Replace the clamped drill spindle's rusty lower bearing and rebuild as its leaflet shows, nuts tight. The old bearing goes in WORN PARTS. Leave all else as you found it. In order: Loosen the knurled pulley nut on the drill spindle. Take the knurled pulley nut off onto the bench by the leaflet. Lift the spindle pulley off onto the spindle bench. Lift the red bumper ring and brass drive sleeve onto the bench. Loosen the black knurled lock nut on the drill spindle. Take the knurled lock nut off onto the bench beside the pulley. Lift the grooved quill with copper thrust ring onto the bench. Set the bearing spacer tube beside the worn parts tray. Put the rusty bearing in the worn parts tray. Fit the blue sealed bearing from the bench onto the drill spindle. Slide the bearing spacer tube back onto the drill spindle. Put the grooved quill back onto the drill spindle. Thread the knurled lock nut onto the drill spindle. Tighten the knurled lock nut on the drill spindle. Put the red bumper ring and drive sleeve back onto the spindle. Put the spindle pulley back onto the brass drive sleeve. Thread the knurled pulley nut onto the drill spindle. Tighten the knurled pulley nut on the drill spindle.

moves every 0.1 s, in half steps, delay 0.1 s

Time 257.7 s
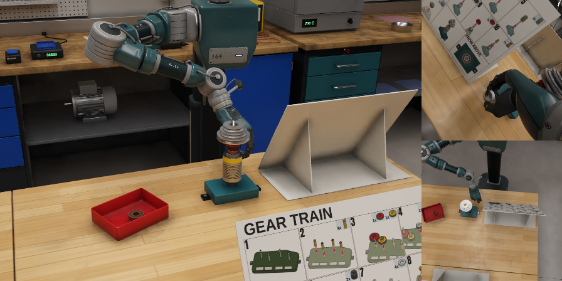C524 R525658592500600500575500433025t515527624i524567626m506567625r490542556l478542551e430579597

R497424483500450500500t502517495i498489497m500493497
R499432484500454500500m500493498
R500434482500456500500e488462521
R499436484499456502500e481504511
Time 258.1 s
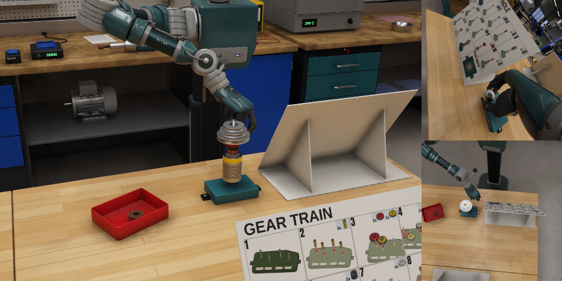C524 R524641588500600500594500465025t515527624i524567626m506566624r490542556l478542551e427560604

R500436487500456500500e479534503
R498430481502448501500e486554491
R494418471501434503500e507546481
R492420456501428503500e531526473
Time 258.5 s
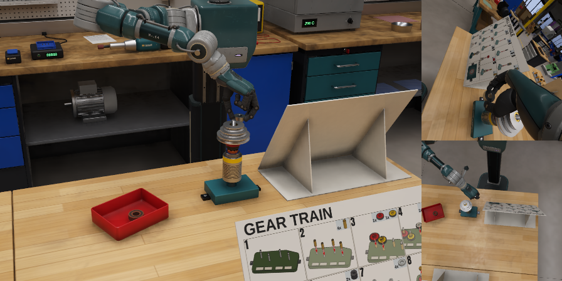C524 R524627583500600500600500499024t515527624i524567626m506566625r490542556l478542551e423564604

R491438445502430501500e552512465
R489464435502438501500e562510463
R487486427500446500500e566512465
R489504441499460502500
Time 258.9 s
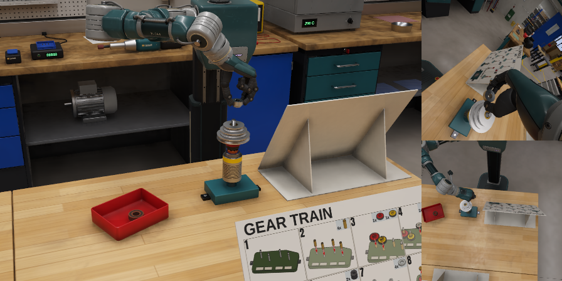C524 R521613570500600500588500548024t515527624i524567626m506566625r490542556l478542551e433568598

R494518466499476502500
R497520488499488502500
hold
hold
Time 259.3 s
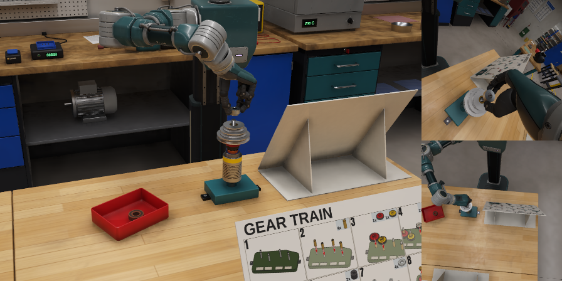C524 R519616561501600500575499566024t515527624i524567626m506566625r490542556l478542551e441571594

Rt501516496i499489497r500501500
R504500502
hold
hold
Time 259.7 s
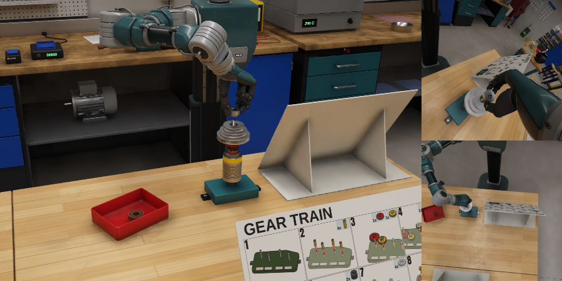C524 R519616561500600500575500566024t515527624i524567626m506566625r490543556l478542551e441571593

R501500503
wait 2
R503500504
R501506503
R502514501
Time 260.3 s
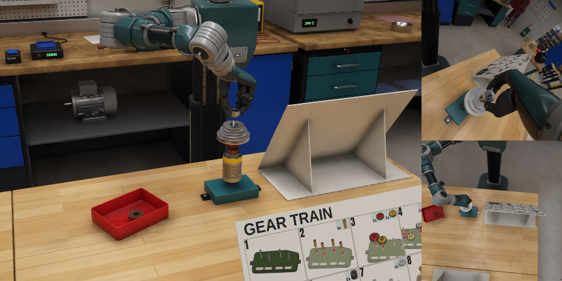C524 R519616561500600500575500566024t514527624i524567626m506566625r490543556l478542551e441571593

R502516501
R501514503
R500512504
R503512504
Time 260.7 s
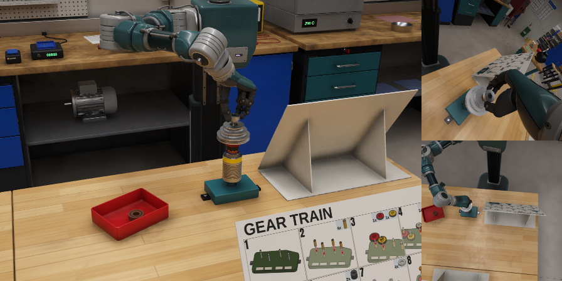C524 R519620561500600500575500566024t514527624i524567626m506566625r490543556l478542551e441573593

R503508504
hold
hold
R503504504499544502500e464494516
R503504504499588502500
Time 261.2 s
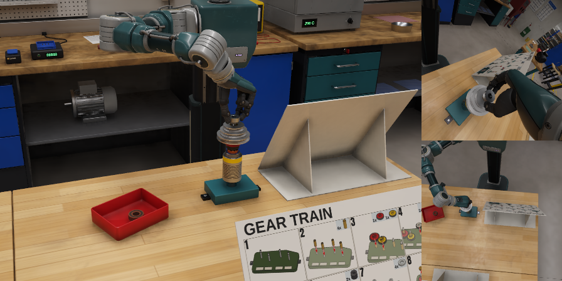C524 R519621561500600500575500566024t514527624i524566625m506565625r490543556l478542551e441574593

R500502504500600500500e427476540
R500502504501598498500t503518496
R503502504499590497500e455454538
R503502504499582497500t505518495
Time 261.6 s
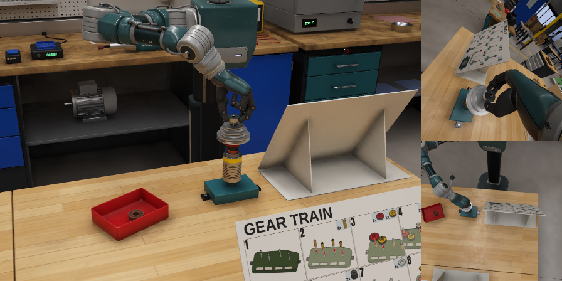C524 R519621561499600500600501503024t513526624i524566625m506565625r490543556l478542551e427568601

R502502505498576499500e490444524
R503502504498572499500
R502502505500572500500e509464509
R502502505500574500500e509498495
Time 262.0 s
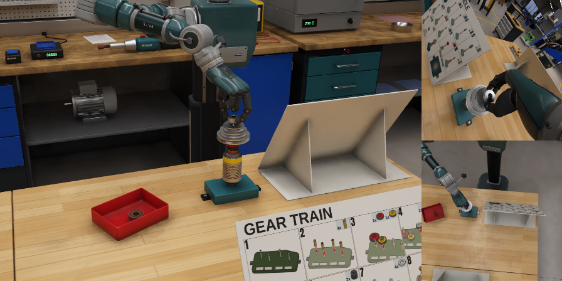C524 R519621561500600500585500447024t514527624i524566625m506565625r490543556l478542551e425556606

R505502504500582500500e515526478
R503500504498588499500e534520472
R503500504498596499500
R505500504500602500500
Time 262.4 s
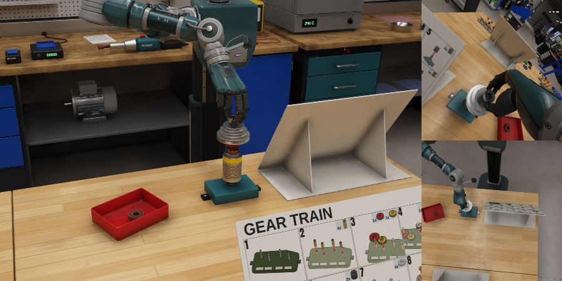C524 R519621561500600501540500408024t514527624i524566625m506566625r490543556l478542551e429557603

R505502503500604500500e593474469
R504502502500604500500t505517495m500493497
R504502502499604502500e601478480
R504502502499604502500
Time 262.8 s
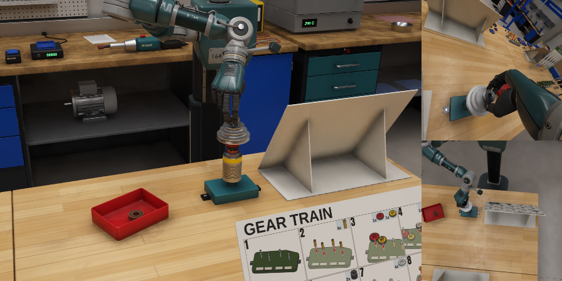C524 R519621561501600500465501406024t514527624i524566625m506566625r490543556l478542551e447553597

R503502504500604500500e589492490
R501502503502604501500e587480500
R502502501502604501500e581484504
R502502501500600500500t504514497i498492498m500495499
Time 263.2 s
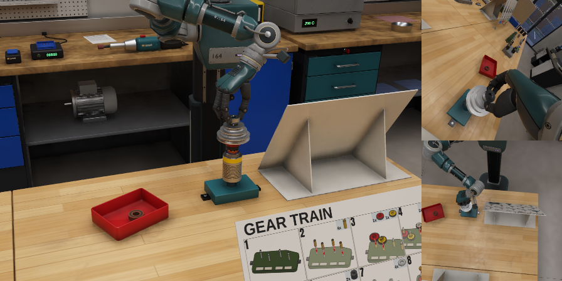C524 R519621561500600500409500458024t514526624i524566625m506565624r490543556l478542551e467549595

R501502503500570500500t502505499i499497499m500498499
R502502501500532500500t500499500i500501500m500500499
R501502503500510500500t500499500m500501500
Rt501499500i500502500m500502500
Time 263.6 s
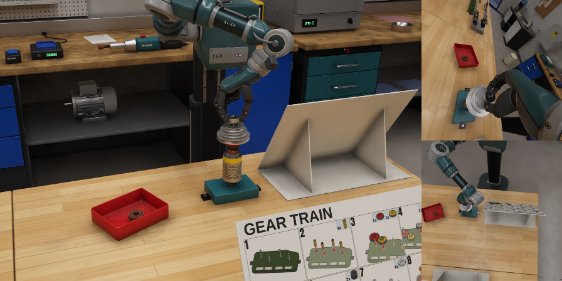C524 R519621561500600500400500508026t514525624i524567625m506566624r490543556l478542551e474551594

Rt501498500i500503500m500503500
R503500504t501496500i500506500m500506500r500499501l500500501
Rt501492500i500508500m500508501r500498503l500498504
Rt501494500r500499503l500499503
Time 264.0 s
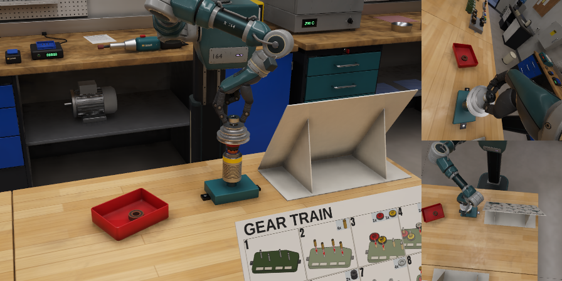C524 R519622561500600500400500509032t514522624i524570625m506569624r490543556l478542551e474551594

Rm501504501r500498506l501498505
R502498505r500500504l501500503
Rm500501500r500499503l500500503
Rm500501500r500500502l500500502
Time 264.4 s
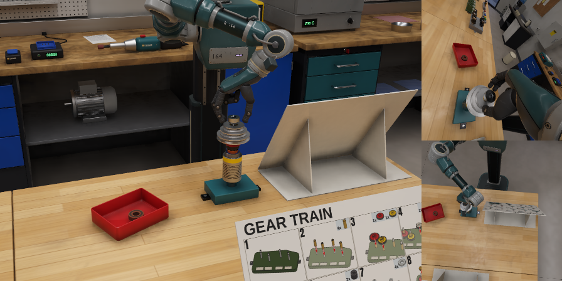C524 R519622561500600500400500509044t515517624i524576625m506576625r490541562l478540556e474551594

R501498503r500500502
Rr500500502l501500502
R501498503500480500500r500500502e498490504
R501498503500436500500l501500501
R501498503499402502500l500499501
